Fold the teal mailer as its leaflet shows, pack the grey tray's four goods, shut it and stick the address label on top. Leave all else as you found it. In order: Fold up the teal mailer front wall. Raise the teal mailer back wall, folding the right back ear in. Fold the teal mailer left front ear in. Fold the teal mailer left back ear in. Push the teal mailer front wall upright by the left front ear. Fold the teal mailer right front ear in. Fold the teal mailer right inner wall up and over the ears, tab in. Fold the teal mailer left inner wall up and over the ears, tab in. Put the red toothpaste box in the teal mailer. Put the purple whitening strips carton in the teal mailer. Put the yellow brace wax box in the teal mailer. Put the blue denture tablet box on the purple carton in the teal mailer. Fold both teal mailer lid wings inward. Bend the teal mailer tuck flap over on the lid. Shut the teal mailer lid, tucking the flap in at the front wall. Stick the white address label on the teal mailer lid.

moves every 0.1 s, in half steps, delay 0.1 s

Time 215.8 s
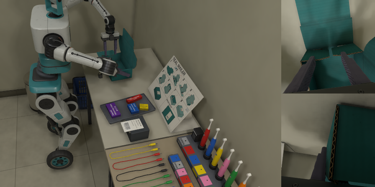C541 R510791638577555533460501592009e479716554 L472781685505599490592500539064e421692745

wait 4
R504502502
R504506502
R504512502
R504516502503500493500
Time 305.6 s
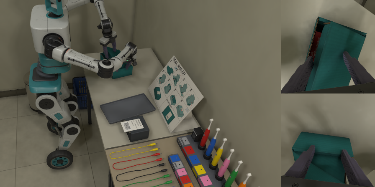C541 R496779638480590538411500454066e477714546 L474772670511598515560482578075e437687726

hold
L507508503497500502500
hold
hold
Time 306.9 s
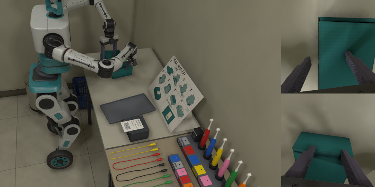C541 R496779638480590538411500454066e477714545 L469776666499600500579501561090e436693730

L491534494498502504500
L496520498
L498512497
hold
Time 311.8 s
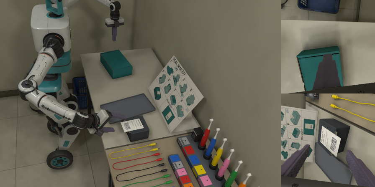C541 R502767493566555552447582481070e392718492 L477758701500600500588500548000e418688747

R515558517503500489460e506570517
R524544520502500492500e515560517
R528532523503500493460e517544513
R519518516501500497463e512530509
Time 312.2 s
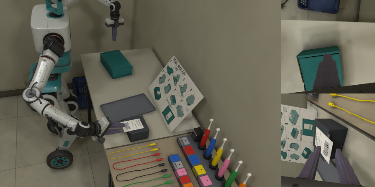C541 R507777497569548554453587483019e394731495 L477759701500600500588500548000e418688747

R509508506e504518507
Re503512505
R505500504
hold
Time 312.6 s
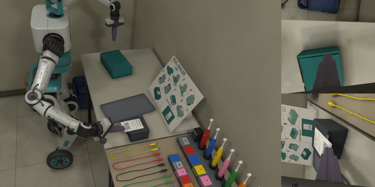C541 R507778498569549553453586482000e395734497 L477758700500600500588500548000e418688747

hold
R505482504
R505462504
R505444504499500503500
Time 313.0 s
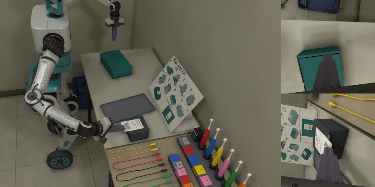C541 R508774498569549553453586482000e394732496 L477759701500600500588500548000e418688747

R503440505496500509500
R502430503495500515500
R500424507494500518500 L502500499
R497434533493498516500
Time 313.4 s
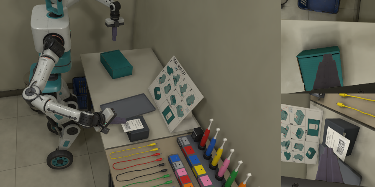C541 R508759499564557551444581480000e395723493 L477759701500600500588500548000e418688747

R494454563493496516500
R493474587e494492499 L498500501
R490490601499496506500e487500501
R487496604498496504500e488496500
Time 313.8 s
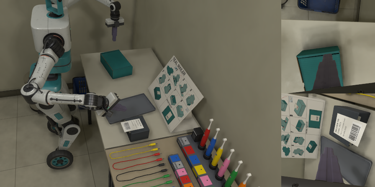C541 R507753517558564550438575475000e394720492 L477759701500600500588500548000e418688747

R488496606498496504500e494492499
R488494606500496504500e503490498
R488496606500496504500e514486496
R487496604500496504500e520484495
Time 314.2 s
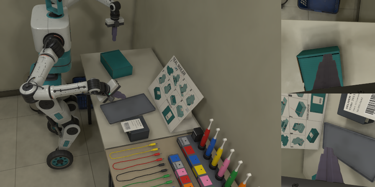C541 R504752540555567551437572473000e394717492 L477759701500600500588500548000e418688747

R487496604499496503500e527484495
R487496604498496504500e538476493
R487496607499496506500e556474496
R488496606500496504500e566474499
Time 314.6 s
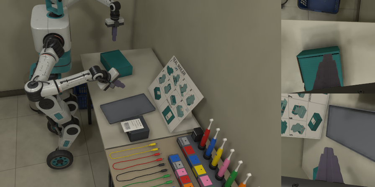C541 R502751563551569551435570470000e403712490 L477759701500600500588500548000e418688747

R489494603499496503500e572472502
R487496604498496504500e584468507
R488496606499496506500
R487496604
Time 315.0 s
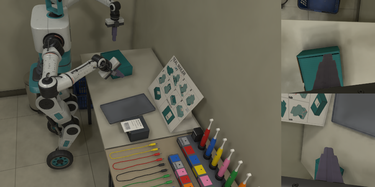C541 R499750587547572552434567467000e422705492 L477759701500600500588500548000e418688747

R487494604500498504500
R486496606499496506500
R486496606e607454563
R481500602502498499500e594460568
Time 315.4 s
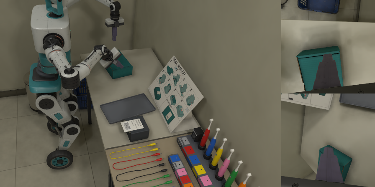C541 R496749610544573552433565465000e446696503 L477759701500600500588500548000e418688747

R472504600504498495500
R461512597505498492500
R454516592507500489500
R451516592509500488500
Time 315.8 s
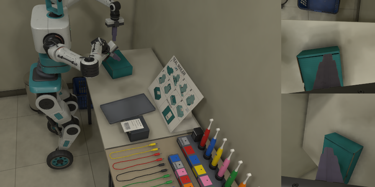C541 R489752631548569554437570466000e465693521 L477759701500600500588500548000e418688747

R449516593509500488500
R449514593509500485500e563532631
R452514586508500486500e548532630
R471508551505500492500e524520580
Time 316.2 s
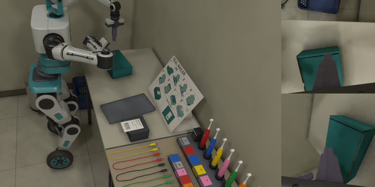C541 R478755651554561558445578470000e479699549 L477759701500600500588500548000e418688747

R489502516
hold
hold
R523494462497498507510
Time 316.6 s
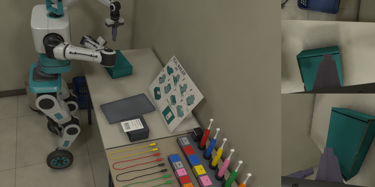C541 R477755653555560558446579471000e480700552 L477759700500600500588500548000e418688747

R547486421493500511518
R555482402492500514500
R550484406492500514525
R551484407492500514500e422476390
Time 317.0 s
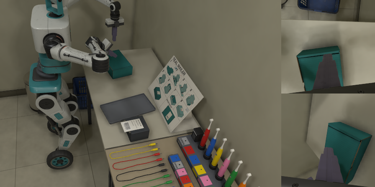C541 R487752634549568555439572467017e468694524 L477759700500600500588500548000e418688747

R548484407494500513516e417480401
R539486400496500509500e412500411
R527492396497502507508e409520422
R516498393497504502500
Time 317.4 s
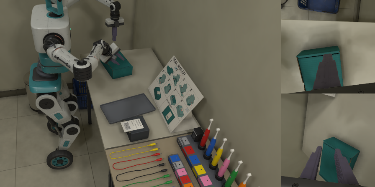C541 R496749613544573553433566465041e448694504 L477759701500600500588500548000e418688747

R509502393499504498506
R506502393
R503502392500502496507
R503504392500504496500
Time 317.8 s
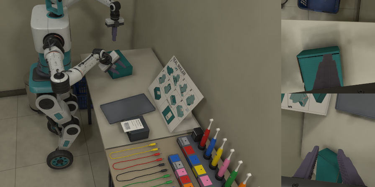C541 R497749589546572552434567467054e423705492 L477759701500600500588500548000e418688747

R505504391501504497507
R505504391501504497500e408540496
R505504391501504497506e419542503
R506502393e432536505
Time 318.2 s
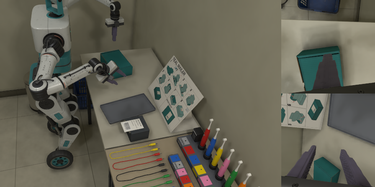C541 R498750565550570552434569470067e401714490 L477759701500600500588500548000e418688747

R504504394498502497507e443526507
R504504394500504496500e451522509
R505502391501504497507e463520509
R505502391501504497500e475520509
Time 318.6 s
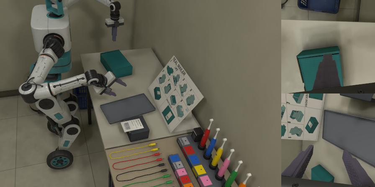C541 R498750541552568551435571472081e391719493 L477758701500600500588500548000e418688747

R503504392501504497506
R504504394501504497500
R506502393501504497507
R506502393
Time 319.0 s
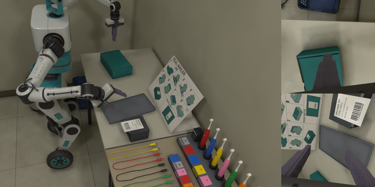C541 R499751517555566551436573475094e389721493 L477759701500600500588500548000e418688747

R506502393500504496506e520504497
R506502393e524504497
R503504399501504497500
R502502440
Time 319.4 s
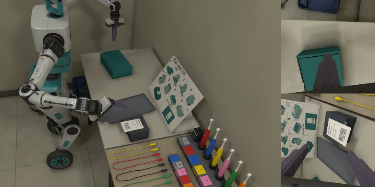C541 R500751494558564550438575477100e394721492 L477759701500600500588500548000e418688747

R502502480
R502500499
R500500500
R500504500499500498482
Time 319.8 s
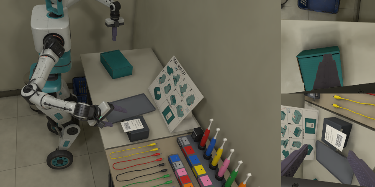C541 R500751492558564550438575477100e395721492 L477759701500600500588500548000e418688747

R504530502501500494500
R506554506504500488463
R506564506506502487500
R506566506506502487460
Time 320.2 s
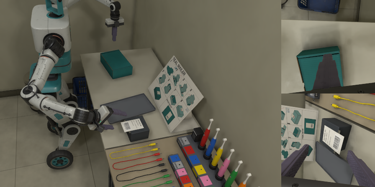C541 R501761492563559551443579479074e392726494 L477759701500600500588500548000e418688747

R508562509505500485470
R511558510505500485484
R515546512504500491500
R519534516501500494496
